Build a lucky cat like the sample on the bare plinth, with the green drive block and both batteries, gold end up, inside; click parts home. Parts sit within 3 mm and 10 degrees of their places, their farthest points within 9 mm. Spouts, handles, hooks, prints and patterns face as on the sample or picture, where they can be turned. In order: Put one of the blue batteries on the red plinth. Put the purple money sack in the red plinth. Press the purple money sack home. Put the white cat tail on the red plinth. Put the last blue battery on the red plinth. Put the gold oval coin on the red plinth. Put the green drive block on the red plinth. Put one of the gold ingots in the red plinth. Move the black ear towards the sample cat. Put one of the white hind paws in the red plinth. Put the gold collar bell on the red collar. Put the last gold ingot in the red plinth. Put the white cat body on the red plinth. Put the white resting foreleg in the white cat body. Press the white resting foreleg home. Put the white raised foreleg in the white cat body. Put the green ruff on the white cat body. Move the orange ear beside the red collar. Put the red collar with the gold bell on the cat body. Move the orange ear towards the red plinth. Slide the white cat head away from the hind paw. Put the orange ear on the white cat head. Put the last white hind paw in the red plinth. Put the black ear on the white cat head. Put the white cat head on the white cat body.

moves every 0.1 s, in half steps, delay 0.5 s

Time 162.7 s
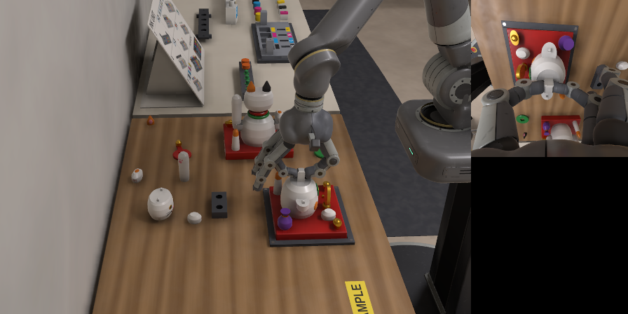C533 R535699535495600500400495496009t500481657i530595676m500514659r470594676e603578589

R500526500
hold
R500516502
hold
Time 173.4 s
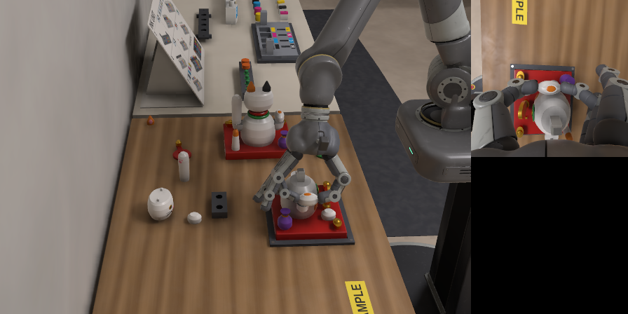C533 R539705520494591458400492497037t500469657i530594676m500529660r470605672e599579599

Rt500497500m500503500
Rt500496501m500504500
Rt500495502i500514493m500505503r500509494
Rt500496503i500517491r500515489
Ri500521488m500502502r500512491
Rt500499501i500518488r500506495
Ri500513490r500505496
Ri500508493r500506495
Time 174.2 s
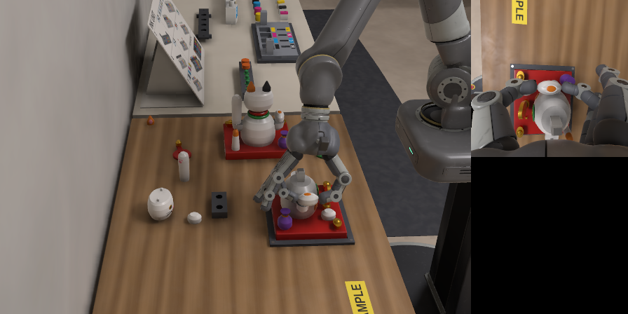C533 R539705520494591458400492497044t500466658i530594676m500533660r470605672e599579599

R500496500
R500484500r500505496
R500470500r500505496
R494462501i500501499
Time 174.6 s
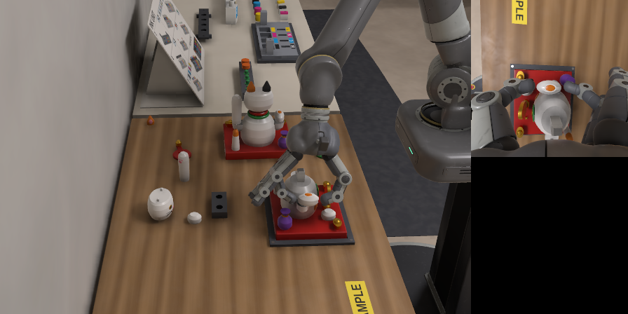C533 R539705520494591458400492497052t500462660i530616664m500536663r470614666e599579599

R482464503r500505495
R466480505
R456494506
R460506506r500503497e462514516
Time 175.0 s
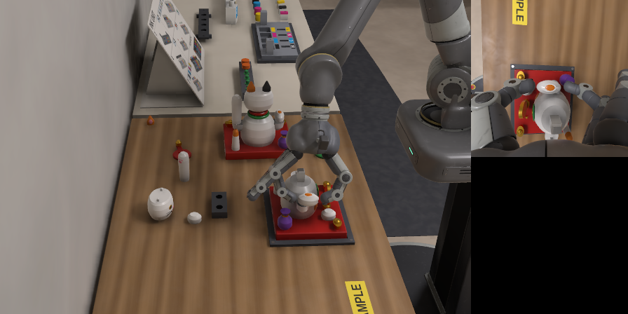C533 R539704520494591458400492497051t500462660i530623658m500536663r470617663e601578599

R472514504r500503497
R486520502r500503497
R495526497r500503497
R499528496r500503497
